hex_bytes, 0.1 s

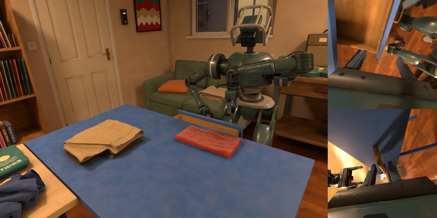R 269 618 1239, 2 5 -100, 5 100 5, 33. L 362 461 1095, 4 100 5, 60 -7 80, 84. Base. Camera 1311, -2 37 93, 100 6 0

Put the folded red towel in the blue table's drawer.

8097FC77A7FA7B78828C08008008008008008003D1800800800
